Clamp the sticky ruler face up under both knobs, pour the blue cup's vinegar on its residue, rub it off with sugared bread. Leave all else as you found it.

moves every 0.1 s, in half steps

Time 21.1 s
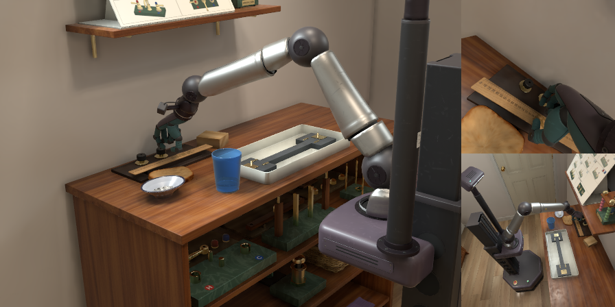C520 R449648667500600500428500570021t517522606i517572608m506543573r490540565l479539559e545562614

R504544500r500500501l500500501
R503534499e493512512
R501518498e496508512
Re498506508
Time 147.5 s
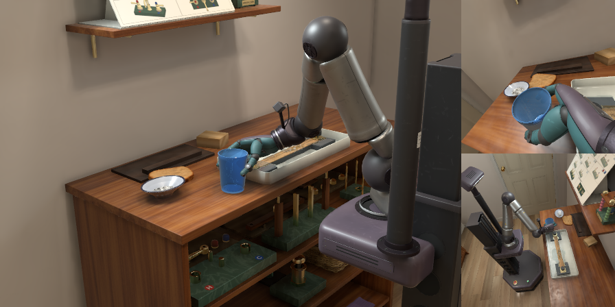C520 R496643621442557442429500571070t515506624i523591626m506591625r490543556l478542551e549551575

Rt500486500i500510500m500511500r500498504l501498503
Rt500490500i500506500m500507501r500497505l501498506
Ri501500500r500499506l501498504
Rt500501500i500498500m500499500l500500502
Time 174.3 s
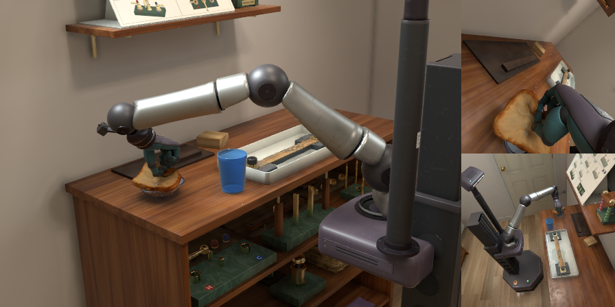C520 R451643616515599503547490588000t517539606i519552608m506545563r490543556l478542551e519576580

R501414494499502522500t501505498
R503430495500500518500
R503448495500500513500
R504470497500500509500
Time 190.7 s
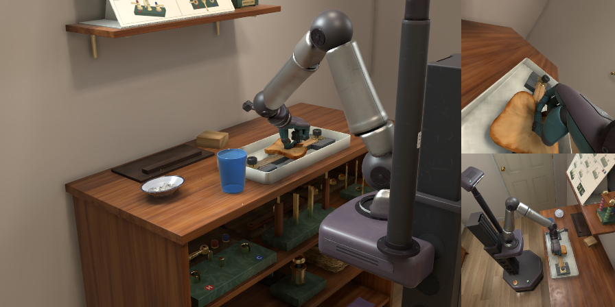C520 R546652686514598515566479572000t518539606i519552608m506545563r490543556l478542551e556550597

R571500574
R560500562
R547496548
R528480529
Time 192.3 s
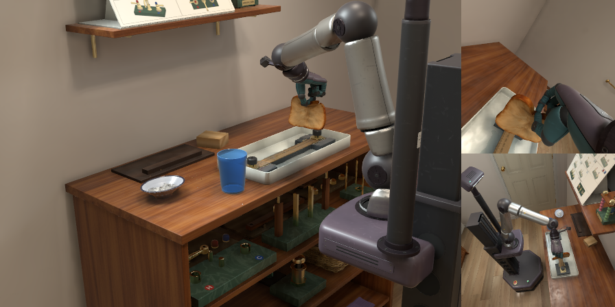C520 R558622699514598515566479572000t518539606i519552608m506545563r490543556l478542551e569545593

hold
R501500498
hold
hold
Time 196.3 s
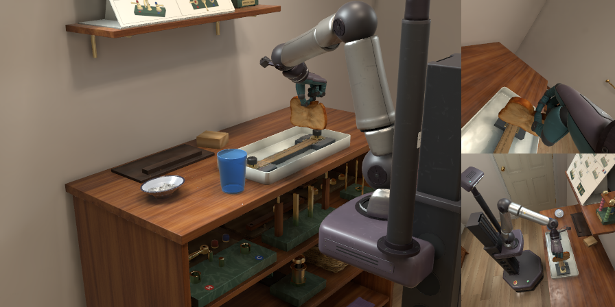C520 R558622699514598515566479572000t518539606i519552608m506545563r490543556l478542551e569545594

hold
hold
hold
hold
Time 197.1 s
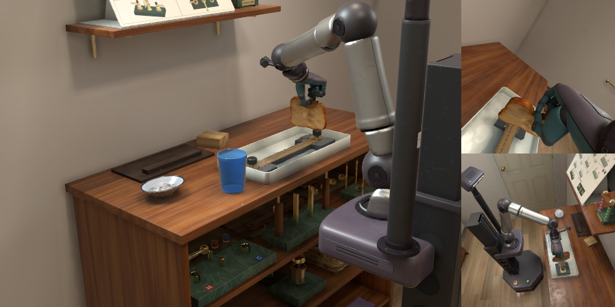C520 R558622699514598515566479572000t518539606i519552608m506545563r490543556l478542551e569545594

hold
hold
hold
hold
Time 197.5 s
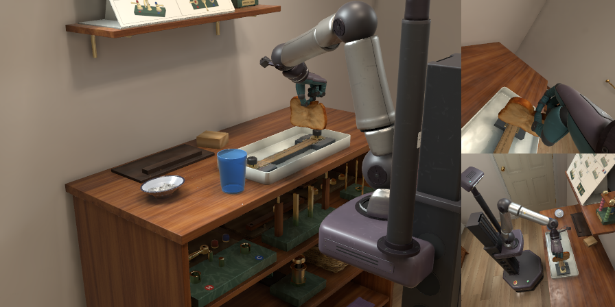C520 R558622699514598515566479572000t518539606i519552608m506545563r490543556l478542551e569545594

hold
hold
hold
hold
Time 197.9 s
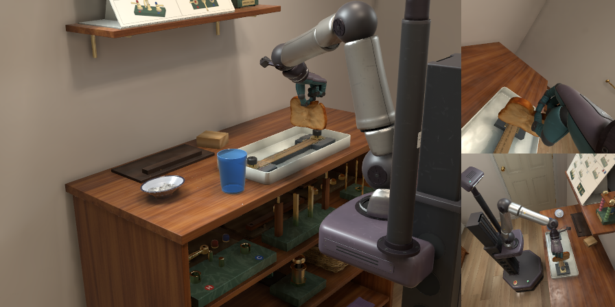C520 R558622699514598515566479572000t518539606i519552608m506545563r490543556l478542551e569545594

hold
hold
hold
hold
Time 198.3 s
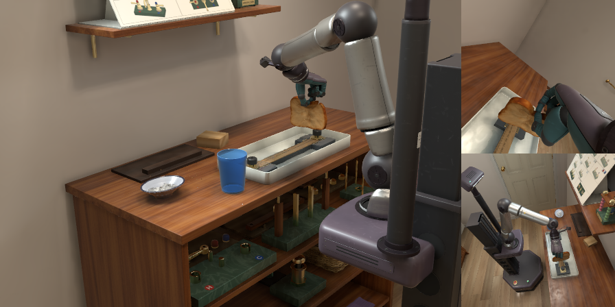C520 R558622699514598515566479572000t518539606i519552608m506545563r490543556l478542551e569545594

hold
hold
hold
hold
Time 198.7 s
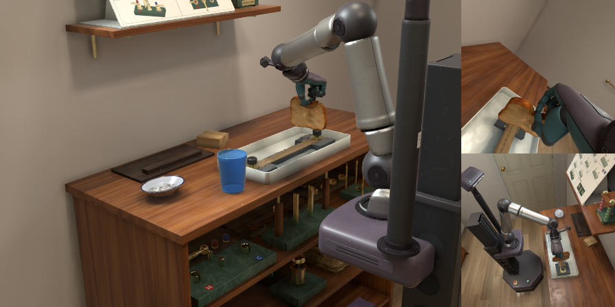C520 R558622699514598515566479572000t518539606i519552608m506545563r490543556l478542551e569545594

hold
hold
hold
hold
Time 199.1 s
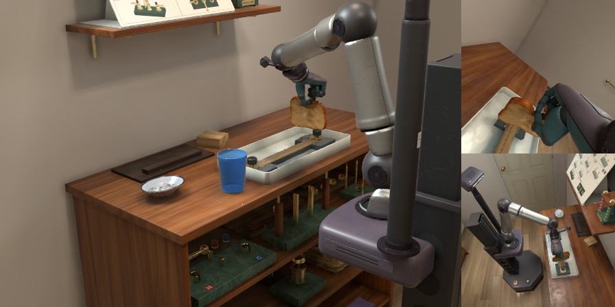C520 R558622699514598515566479572000t518539606i519552608m506545563r490543556l478542551e569545594

hold
hold
hold
R486500492500494500500
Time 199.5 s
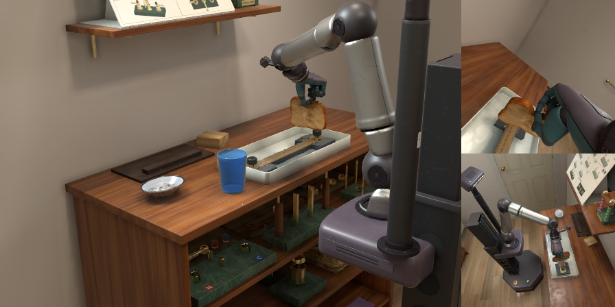C520 R558622699514598515566479572000t518539606i519552608m506545563r490543556l478542551e569545594

R466502487500486500500
R436504475500474500500
R411504466499466502500
R387506457499458502500
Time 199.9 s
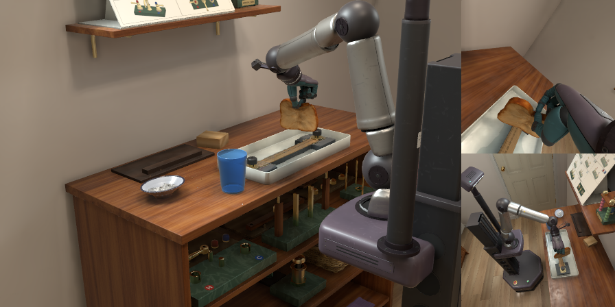C520 R548623695512598517556479580000t517539606i519552608m506545563r490543556l478542551e569544591

R372506454499452502500
R367508452499450502500
R365508451499448502500
R365508451499448502500
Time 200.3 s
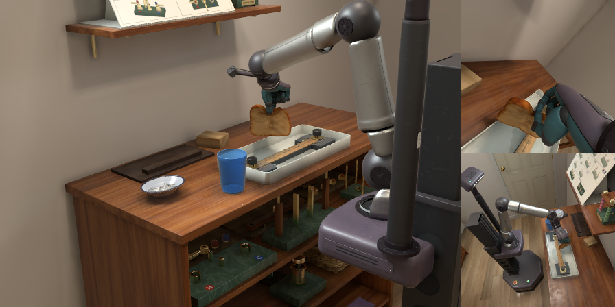C520 R525624687506598519530480593000t517539606i519552608m506545563r490543556l478542551e569544589

R365508451500448500500
R367508452500448500500
R367508452497448501500
R366508453497450501500e474508518
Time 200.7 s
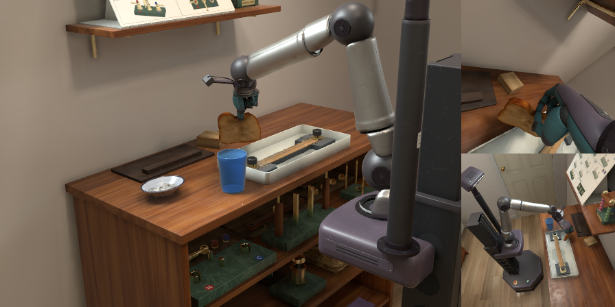C520 R500626679500598519498481598000t517539606i519552608m506545563r490543556l478542551e565545589

R366506453499450502500
R366506453499448502500
R367506452499448502500
R367508452499448502500
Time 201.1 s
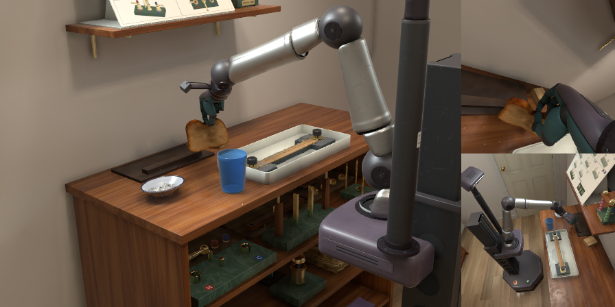C520 R478628671495598518472482594000t517539606i519552608m506545563r490543556l478542551e559547593

R366508453499448502500
R368508454499450502500
R373506457499452502500
R389506461499456502500
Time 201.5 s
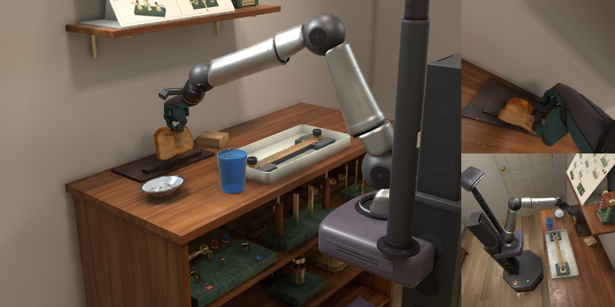C520 R451630662490598514441482579000t517539606i519552608m506545563r490543556l478542551e551552599

R408504469500464500500
R434502478500474500500
R456502485499482502500
R478514490499490502500
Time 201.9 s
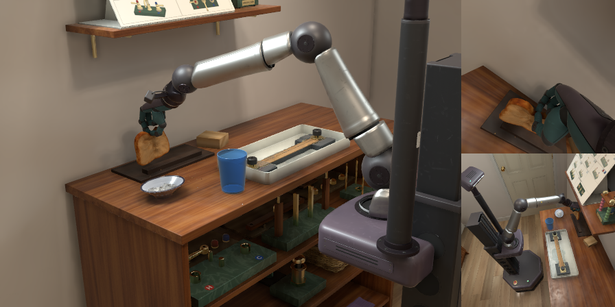C520 R437631657488599512427483567000t517539606i519552608m506545563r490543556l478542551e545557605

R496526495
R517528484503498504500
R536522471505500507500
R549518458507500508500
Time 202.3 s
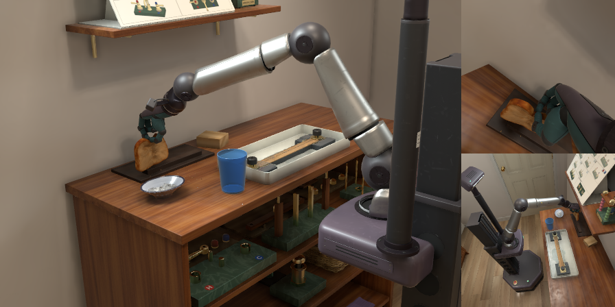C520 R437635655486598512426482565000t517539606i519552608m506545563r490543556l478542551e545557603

R557524453507500508500
R554536454
R550546457
R544554465e494496452
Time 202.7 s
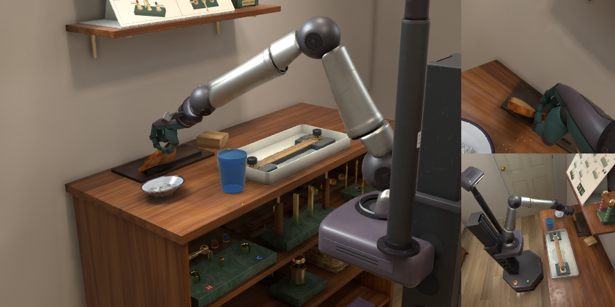C520 R447641646482597516427476564000t517539606i519552608m506545563r490543556l478542551e548552591

R538558471e482504449
R530560478e466514441
R521560482t501506497e452524429
R512552490t501504498i500497498m500500502r500499502l500499501
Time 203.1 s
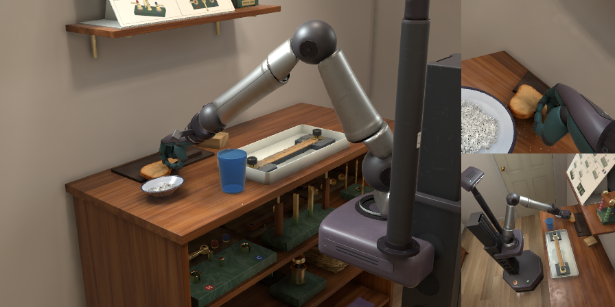C520 R452652642482597516427476564000t517539606i519552608m506545563r490543556l478542551e543554581

R507542495t501499499i500503499m500499507r500499504l501498505
R506524497t501494500i499509500r500497507l500499506
R509512496t500496500i499507500r500498508l501498507
R510500494t500491501i498510500m500500502
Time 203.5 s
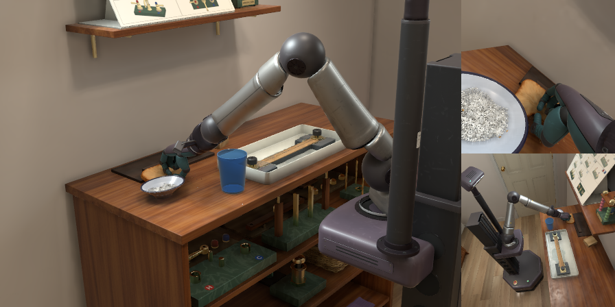C520 R453657641482597516427476564002t518535606i519559608m506544570r490540563l478540557e536559571

R512496490t500494500i499506500m500500502
R512486490t500493500i499507500m500500502l500500501
R511478492m500500502r500500501
R509480496m500500503
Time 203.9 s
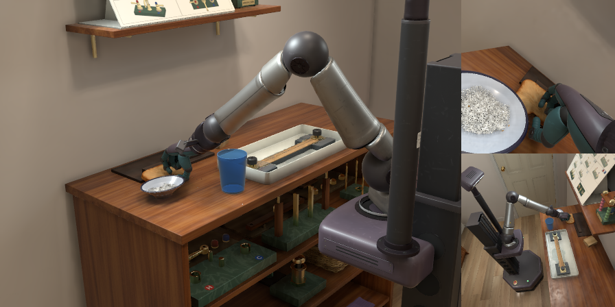C520 R455656640482597516427476564013t517527606i517566608m506544572r490540566l479539559e538557571

hold
hold
hold
hold
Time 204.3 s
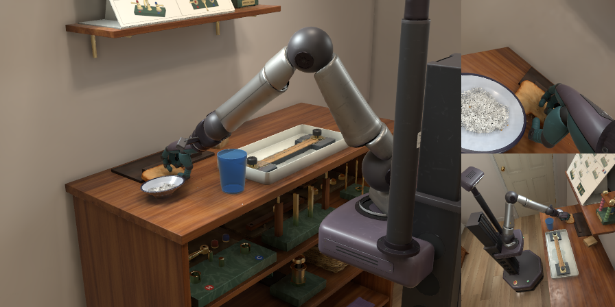C520 R455655639482597516427476564014t518527606i517567608m506543574r490540566l479539559e540556572

hold
hold
R504496502496500498500
R502484501496500495500
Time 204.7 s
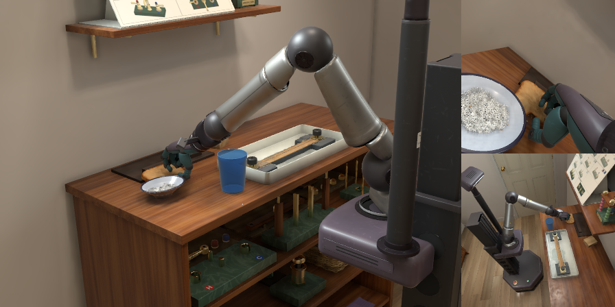C520 R455655639483597515427477564014t518527606i517567608m506543574r490540566l479539559e541555574

R501472503494500494500
R504454505491502491500
R510436507486502484500t500499500i500501500
R529416513484504483500t498487503i498513502
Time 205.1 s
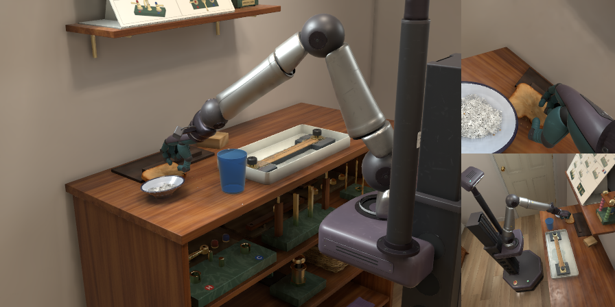C520 R455650640487598512427482566014t518527606i517567608m506543574r490540566l479539559e551550591

R552400517485504485500t498484511i498521515
R570394522490506490500t498481516i498519516
R574394526491508491500
R572404527493508492500t499494506
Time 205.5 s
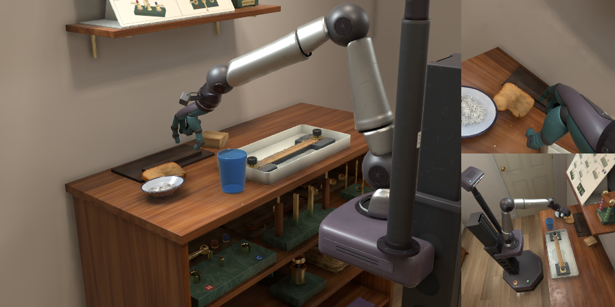C520 R466630644496600504429495570045t515507621i515589624m506544574r490540566l479539559e566546594

R562416524492508494500
R549434519t500499501
R535454512496504495500
R521472507
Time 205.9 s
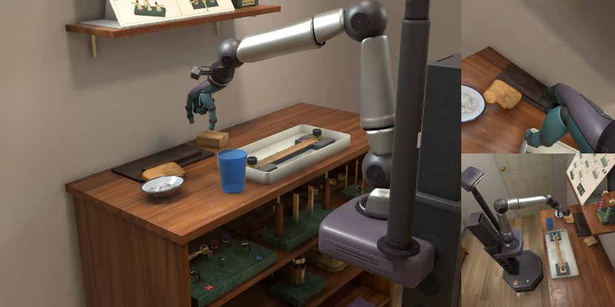C520 R476618647499600500432499573047t515505623i515589624m506544574r490540566l479539559e574543591

hold
hold
hold
hold
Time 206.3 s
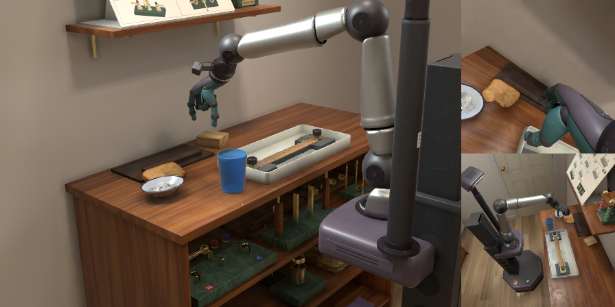C520 R477616648501600500432500573047t515504624i515589624m506544574r490540566l479539559e575543591

hold
hold
hold
R504498500
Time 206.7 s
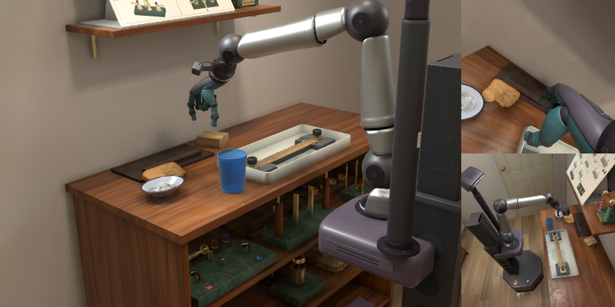C520 R477616648501600500432500573047t515504624i515589624m506544574r490540566l479539559e575543591

hold
hold
hold
hold
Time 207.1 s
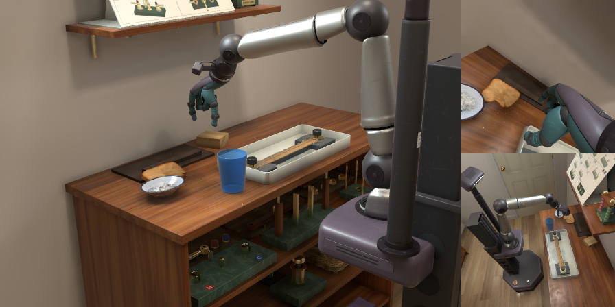C520 R477616648501600500432500573047t515504624i515589624m506544574r490540566l479539559e575543591

hold
hold
hold
hold
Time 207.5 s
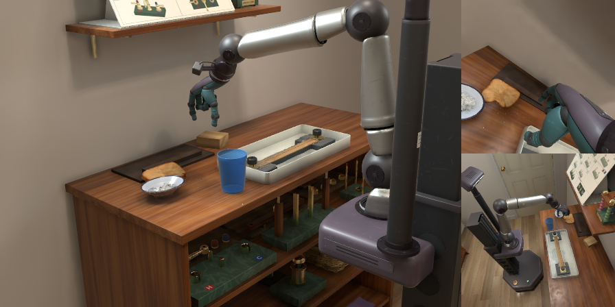C520 R477616648501600500432500573047t515504624i515589624m506544574r490540566l479539559e575543591

done
